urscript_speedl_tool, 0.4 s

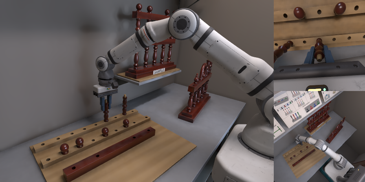R -134 390 772, 0 100 0, -74 0 -67, 25. Base. Camera 494, 2 36 93, 100 -6 0

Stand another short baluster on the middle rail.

speedl(in_tool([0.002, 0.000, -0.034, 0.00, 0.00, 0.00]), a=5)
rq_move(255)
set_base([0.000, 0.000, 0.000])
